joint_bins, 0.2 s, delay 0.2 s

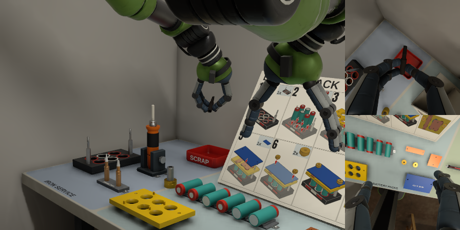R joints -21 17 79 40 -96 88, 519 22 1002, 4 2 -100, 44 -90 0, 126, tips 0 -75 146, 12 74 147, -12 74 147. L joints 22 36 38 33 -44 84, 719 477 962, 24 40 -89, 71 -70 -12, 6, tips 0 13 145, 12 -10 146, -12 -11 146. Torso joints 834. Base. Camera -47 -471 1178, 55 81 -20, 83 -56 1

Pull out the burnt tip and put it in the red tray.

128 128 127 128 128 128 255 128 128 128 128 128 128 128 128 128 128 130 124 129 130 127 0 128 128 128 128 128 128 128 128 128 128 128 128 128
